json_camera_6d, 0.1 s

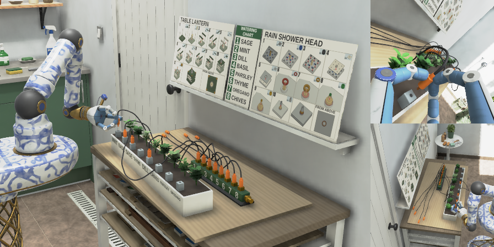R -276 -17 2014, 89 16 -42, -44 7 -90, 6, tips 0 -15 132, 4 6 131, -7 7 131. Base. Camera 1623, 0 -95 -31
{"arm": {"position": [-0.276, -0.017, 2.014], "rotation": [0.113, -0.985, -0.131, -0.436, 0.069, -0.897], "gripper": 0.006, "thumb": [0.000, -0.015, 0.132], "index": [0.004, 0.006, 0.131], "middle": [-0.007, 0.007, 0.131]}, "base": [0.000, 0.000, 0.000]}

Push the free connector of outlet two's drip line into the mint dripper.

{"arm": {"position": [-0.277, -0.014, 2.016], "rotation": [0.108, -0.986, -0.127, -0.433, 0.068, -0.899], "gripper": 0.000, "thumb": [0.000, -0.002, 0.124], "index": [-0.008, -0.005, 0.119], "middle": [0.004, -0.002, 0.121]}, "base": [0.000, 0.000, 0.000]}
